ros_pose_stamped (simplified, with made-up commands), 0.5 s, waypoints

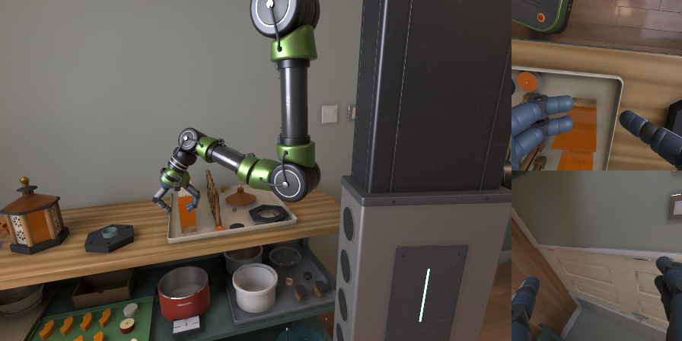R 477 -259 247, 84 -8 -54, 53 -5 84, 126, tips 0 -75 146, 12 74 147, -12 74 147. L 238 554 109, 4 0 -100, -26 97 -1, 45, tips 0 31 130, 12 -31 131, -12 -31 131. Base. Camera -594 288 487, 96 1 -29, 0 -100 -3
right_pose: {position: {x: 0.4765, y: -0.2585, z: 0.2467}, orientation: {x: 0.650, y: 0.588, z: 0.324, w: 0.357}}
right_gripper: {position: 0.1261}
right_thumb: {thumb_x: 0.0000, thumb_y: -0.0749, thumb_z: 0.1456}
right_index: {index_x: 0.0115, index_y: 0.0737, index_z: 0.1467}
right_middle: {middle_x: -0.0115, middle_y: 0.0737, middle_z: 0.1467}
left_pose: {position: {x: 0.2382, y: 0.5535, z: 0.1094}, orientation: {x: -0.131, y: 0.991, z: -0.001, w: 0.020}}
left_gripper: {position: 0.0452}
left_thumb: {thumb_x: 0.0000, thumb_y: 0.0314, thumb_z: 0.1296}
left_index: {index_x: 0.0115, index_y: -0.0310, index_z: 0.1309}
left_middle: {middle_x: -0.0115, middle_y: -0.0307, middle_z: 0.1305}
base: {forward: 0.0000, left: 0.0000, turn_left: 0.000}

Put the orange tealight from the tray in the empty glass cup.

right_pose: {position: {x: 0.4758, y: -0.2594, z: 0.2468}, orientation: {x: 0.649, y: 0.588, z: 0.324, w: 0.357}}
right_index: {index_x: 0.0115, index_y: 0.0736, index_z: 0.1468}
right_middle: {middle_x: -0.0115, middle_y: 0.0736, middle_z: 0.1468}
left_pose: {position: {x: 0.2698, y: 0.4340, z: 0.0605}, orientation: {x: -0.172, y: 0.985, z: -0.001, w: -0.001}}
left_gripper: {position: 0.0456}
left_thumb: {thumb_x: 0.0000, thumb_y: 0.0317, thumb_z: 0.1297}
left_index: {index_x: 0.0115, index_y: -0.0314, index_z: 0.1309}
left_middle: {middle_x: -0.0115, middle_y: -0.0310, middle_z: 0.1305}
